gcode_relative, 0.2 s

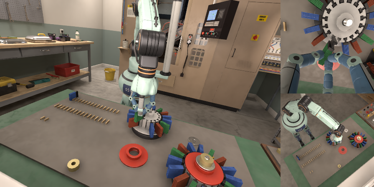R 526 226 929, -4 -3 -100, 33 94 -4, 5, tips 0 -15 145, 5 7 143, -5 6 144. Base. Camera 971 350 1208, -88 -26 -40, -33 94 11

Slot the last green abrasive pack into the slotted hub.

G91 G1 X-0.3 Y0.3 Z-1.6 A0.1 B-0.3 C0.5 S28.0
